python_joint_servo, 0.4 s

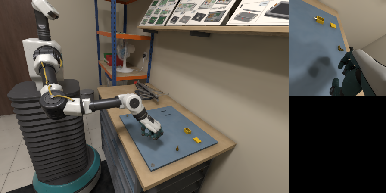R joints 7 66 85 46 -61 35, 459 -629 68, 0 0 -100, 83 -56 0, 14, tips 18 26 107, 18 67 108, 7 44 74, -10 40 66, -21 39 60. Torso joints 329. Base. Camera 154 -1070 542, 44 79 -42, 89 -45 9
arm.servo_j([0.122, 1.154, 1.492, 0.806, -1.058, 0.614])
arm.gripper.move(0.014)
arm.move_thumb(0.018, 0.026, 0.107)
arm.move_index(0.018, 0.067, 0.108)
arm.move_middle(0.007, 0.044, 0.074)
arm.move_ring(-0.010, 0.040, 0.066)
arm.move_little(-0.021, 0.039, 0.060)
torso.move(0.329)
base.move(0.000, 0.000, 0.000)

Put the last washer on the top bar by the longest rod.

arm.servo_j([0.179, 1.149, 1.200, 0.836, -0.955, 0.512])
arm.move_thumb(0.017, 0.026, 0.107)
arm.move_index(0.018, 0.068, 0.108)
